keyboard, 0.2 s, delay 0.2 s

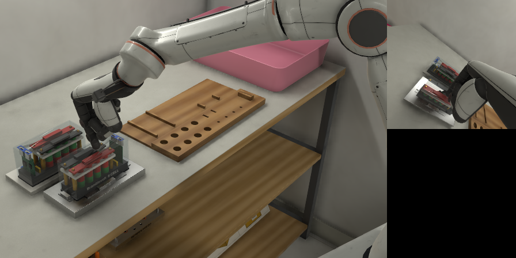R -192 702 1036, -2 100 1, -77 -2 64, 0, tips 30 63 114, 25 65 176, 9 62 106, -15 57 94, -31 55 85. Camera 1604, 2 54 84, 100 -4 0

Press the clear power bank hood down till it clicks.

> a2 r8 index 0 2 0
